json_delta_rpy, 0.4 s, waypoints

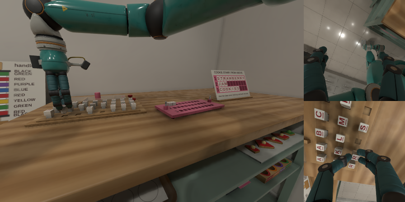R 568 -95 52, 0 0 -100, -99 16 0, 13, tips 0 -15 145, 12 14 146, -12 16 147. L 289 332 258, 0 0 -100, 0 -100 0, 126, tips 0 75 145, 12 -74 147, -12 -74 147. Base. Head -46 14. Camera 163 -67 135, 68 -70 -24, -72 -70 0

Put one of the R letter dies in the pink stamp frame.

{"right": {"position": {"x": -35.9, "y": -67.5, "z": 29.5}, "rotation": {"roll": 0.1, "pitch": 0.0, "yaw": 1.5}, "grip": 0.00, "thumb": {"thumb_x": 0.0, "thumb_y": 3.6, "thumb_z": -1.3}, "index": {"index_x": 0.0, "index_y": -1.9, "index_z": -0.4}, "middle": {"middle_x": 0.0, "middle_y": -5.9, "middle_z": -2.1}}, "left": {"position": {"x": -0.3, "y": -0.1, "z": 0.1}}}
